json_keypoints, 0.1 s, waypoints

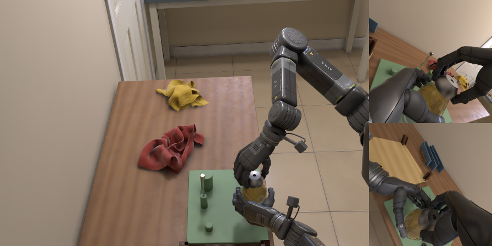R 437 -137 149, 0 -1 -100, 95 31 0, 44, tips 15 17 124, 21 77 125, 5 75 125, -12 68 122, -27 85 110. L 438 -127 108, -20 -95 -25, -98 20 1, 82, tips 15 2 125, 21 -95 126, 4 -95 126, -13 -96 122, -28 -97 106. Camera 711 711 1164, -7 -75 -66, -98 16 -8
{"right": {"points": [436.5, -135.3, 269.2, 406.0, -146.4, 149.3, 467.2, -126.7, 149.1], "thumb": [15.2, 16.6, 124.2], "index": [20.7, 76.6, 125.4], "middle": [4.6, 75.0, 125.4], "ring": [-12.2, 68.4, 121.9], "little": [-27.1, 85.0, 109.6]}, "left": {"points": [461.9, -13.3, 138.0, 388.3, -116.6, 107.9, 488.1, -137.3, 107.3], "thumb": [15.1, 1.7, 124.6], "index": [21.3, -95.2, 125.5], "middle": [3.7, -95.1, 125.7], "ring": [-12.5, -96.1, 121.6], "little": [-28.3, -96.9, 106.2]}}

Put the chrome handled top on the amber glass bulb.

{"right": {"points": [437.2, -136.6, 268.8, 417.7, -151.8, 148.8, 455.9, -120.9, 148.8], "thumb": [18.1, 50.0, 114.2], "index": [20.3, 55.0, 120.4], "middle": [5.5, 60.8, 121.2], "ring": [-12.3, 68.8, 121.9]}, "left": {"points": [461.5, -12.1, 136.5, 388.1, -115.8, 106.8, 488.5, -136.3, 106.9], "thumb": [15.1, 1.2, 124.6], "index": [21.2, -95.6, 125.5], "middle": [3.7, -94.9, 125.7], "ring": [-12.5, -95.9, 121.6], "little": [-28.2, -97.0, 106.2]}}
